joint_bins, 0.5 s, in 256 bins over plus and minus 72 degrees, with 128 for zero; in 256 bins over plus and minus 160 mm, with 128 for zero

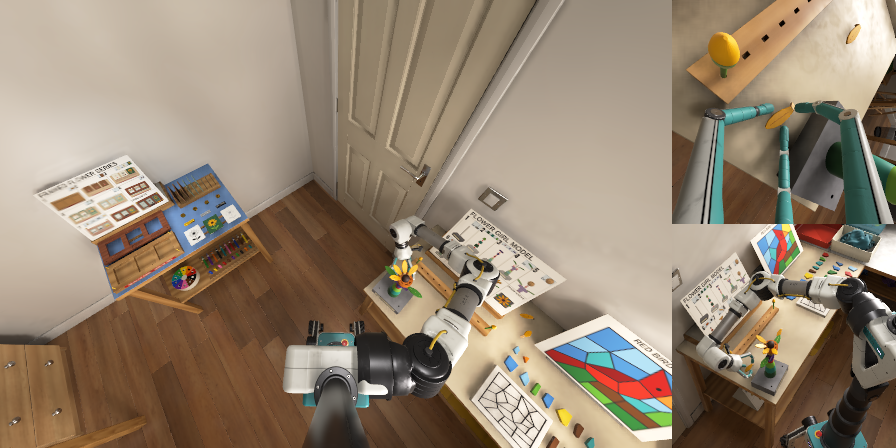R joints 65 49 -93 77 -101 99 62, 388 -361 19, -50 -27 -83, -77 57 28, 37, tips 0 -24 199, 22 13 200, -21 12 200. Torso joints 417. Base. Camera 52 -8 1155, 49 1 -87, 2 -100 0

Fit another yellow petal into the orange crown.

128 128 128 128 128 128 128 23 128 136 127 120 123 126 136 123 126 128 128 128 128
